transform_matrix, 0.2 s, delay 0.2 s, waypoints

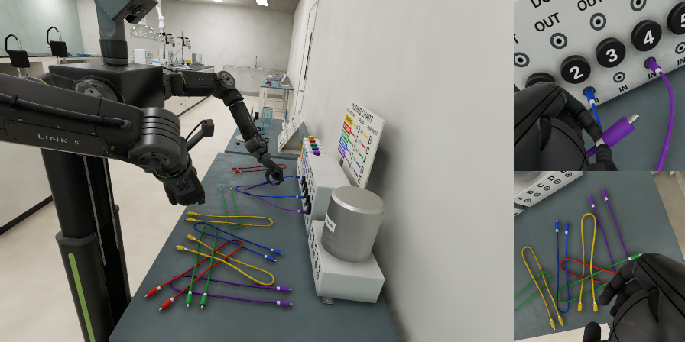R 327 -256 363, -24 92 -31, 43 -19 -88, 11, tips 14 23 91, 15 56 92, 5 37 62, -8 34 55, -18 33 50. L 534 295 93, 2 -31 -95, -100 -7 0, 0, tips 15 -30 90, 16 -44 92, 6 -38 53, -9 -36 47, -18 -35 43. Base. Camera 469 -759 628, -1 91 -41, 99 6 9
right matrix: 0.873 0.426 -0.238 0.327 0.345 -0.192 0.919 -0.256 0.346 -0.884 -0.314 0.363; gripper: 0.011; thumb: 0.014 0.023 0.091; index: 0.015 0.056 0.092; middle: 0.005 0.037 0.062; ring: -0.008 0.034 0.055; little: -0.018 0.033 0.050
left matrix: 0.069 -0.997 0.024 0.534 -0.949 -0.073 -0.307 0.295 0.308 -0.002 -0.951 0.093; gripper: 0.000; thumb: 0.015 -0.030 0.090; index: 0.016 -0.044 0.092; middle: 0.006 -0.038 0.053; ring: -0.009 -0.036 0.047; little: -0.018 -0.035 0.043
base: 0.000 0.000 0.000

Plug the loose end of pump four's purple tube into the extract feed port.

right matrix: 0.873 0.426 -0.236 0.327 0.344 -0.196 0.918 -0.257 0.345 -0.883 -0.318 0.363; gripper: 0.010; thumb: 0.014 0.022 0.091; index: 0.014 0.056 0.092; ring: -0.009 0.034 0.055; little: -0.018 0.033 0.051
left matrix: 0.069 -0.997 0.024 0.534 -0.948 -0.073 -0.310 0.295 0.311 -0.001 -0.951 0.093; thumb: 0.015 -0.037 0.087; index: 0.017 -0.038 0.088; middle: 0.006 -0.037 0.053; ring: -0.009 -0.035 0.047; little: -0.018 -0.034 0.043
base: 0.007 0.024 0.000
